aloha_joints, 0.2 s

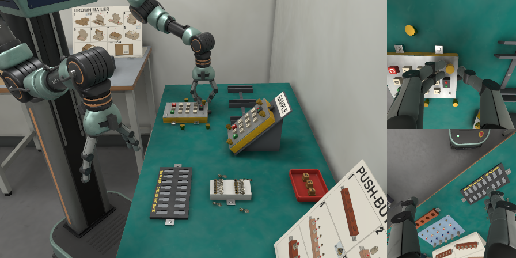R joints 14 -7 100 -7 -114 -91, 476 -203 202, 0 0 -100, 0 100 0, 126, tips 0 -75 146, 12 74 147, -12 74 147. L joints -21 35 100 33 -77 -141, 309 406 53, 0 0 -100, 84 54 0, 22, tips 0 20 146, 12 -19 146, -12 -20 147. Torso joints 889. Base. Camera 1031 -570 679, -53 66 -54, 79 61 -4
[-0.364, 0.602, 1.745, 0.574, -1.347, -2.469, 0.18, 0.000, 0.020, 0.146, 0.012, -0.019, 0.146, -0.012, -0.020, 0.147, 0.239, -0.115, 1.750, -0.122, -1.989, -1.593, 1.00, 0.000, -0.075, 0.146, 0.012, 0.074, 0.147, -0.012, 0.074, 0.147, 0.889, 0.000, 0.000, 0.000]

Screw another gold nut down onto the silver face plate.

[-0.372, 0.618, 1.765, 0.585, -1.354, -2.455, 0.17, 0.000, 0.020, 0.146, 0.012, -0.019, 0.146, -0.012, -0.019, 0.147, 0.239, -0.115, 1.751, -0.123, -1.989, -1.593, 1.00, 0.000, -0.075, 0.146, 0.012, 0.074, 0.147, -0.012, 0.074, 0.147, 0.889, 0.000, 0.000, 0.000]
